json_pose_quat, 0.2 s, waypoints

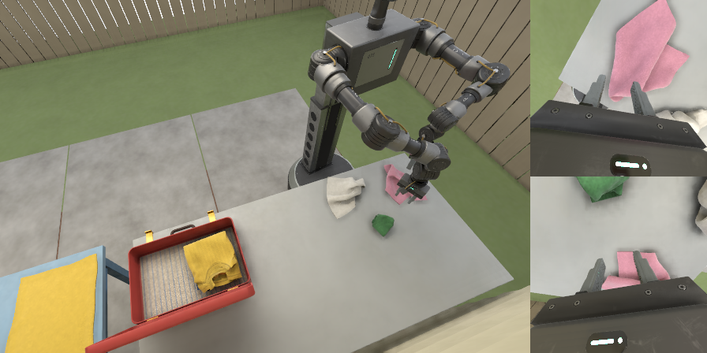R 594 -96 94, -1 0 -100, -94 -33 1, 50. L 475 64 107, 5 -1 -100, 33 -95 3, 46. Base. Camera 855 -908 1146, -52 24 -82, 46 89 -3
{"right": {"position": [0.594, -0.096, 0.094], "rotation": [0.003, 0.816, -0.578, -0.005], "gripper": 0.050}, "left": {"position": [0.475, 0.064, 0.107], "rotation": [0.010, 0.986, 0.166, 0.023], "gripper": 0.046}, "base": [0.000, 0.000, 0.000]}

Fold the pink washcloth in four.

{"right": {"position": [0.592, -0.086, 0.083], "rotation": [0.002, 0.803, -0.596, -0.001]}, "left": {"position": [0.494, 0.070, 0.109], "rotation": [0.006, 0.970, 0.242, 0.019]}, "base": [0.000, 0.000, 0.001]}
